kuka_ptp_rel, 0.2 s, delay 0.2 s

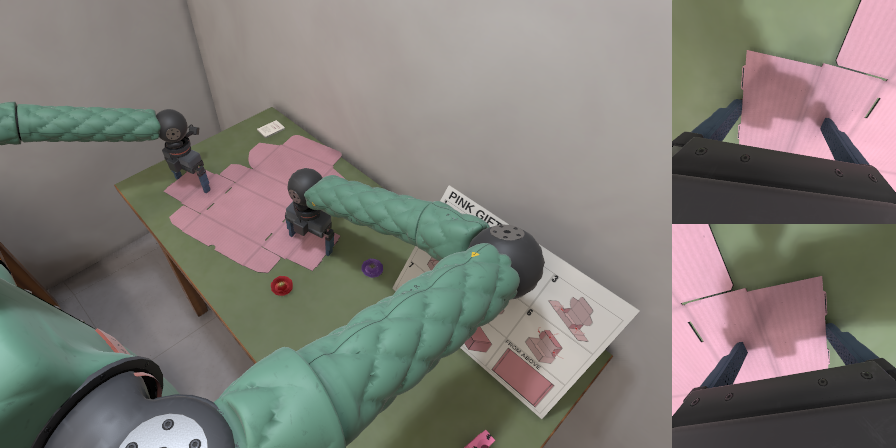R joints 79 24 -105 101 -104 72 -98, 693 38 14, 0 2 -100, -4 -100 -2, 110. L joints 68 67 -91 101 78 -70 34, 709 481 14, 0 -2 -100, -3 -100 2, 110. Torso joints 738. Base. Camera 91 -420 959, 55 34 -76, 51 -86 -2

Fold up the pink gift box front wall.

R: PTP_REL {A1 -0.03, A2 0.31, A3 -0.17, A4 1.46, A5 -0.56, A6 0.13, A7 1.24}
L: PTP_REL {A1 -0.09, A2 0.82, A3 -0.18, A4 1.53, A5 -0.35, A6 -0.34, A7 0.84}
